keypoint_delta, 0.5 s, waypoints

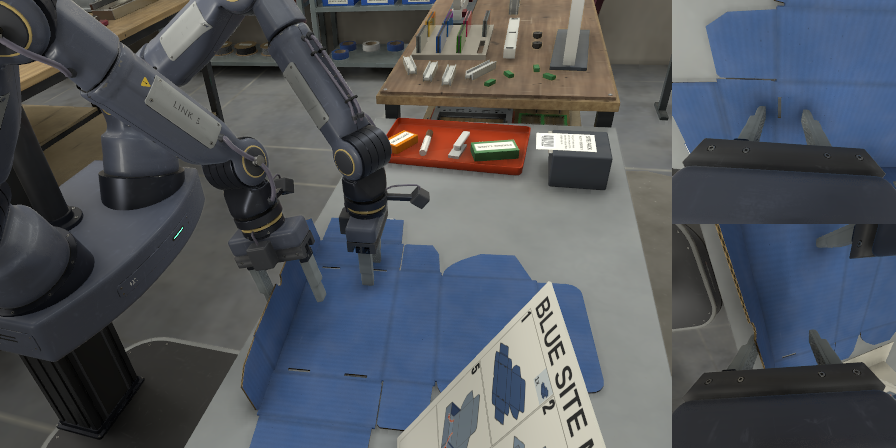R -115 550 614, 24 96 -15, 93 -27 -23, 71. L 5 603 732, 1 100 0, -26 0 -97, 52. Base. Camera 618, -5 57 82, 100 9 0

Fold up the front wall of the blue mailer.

R561514473464492532460527529 L499508502495500495499500504 B500500500
